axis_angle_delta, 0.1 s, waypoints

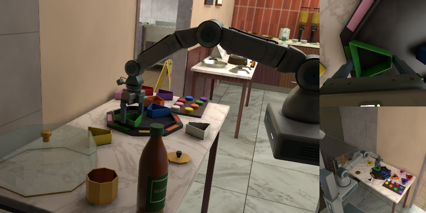R 726 -104 44, 0 1 -100, -39 -92 -1, 107. Base. Camera 362 1189 541, 18 -93 -31, -97 -21 8

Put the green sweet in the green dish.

position: 0.0 -0.1 1.7; rotation: -0.64 0.69 0.32 0.7
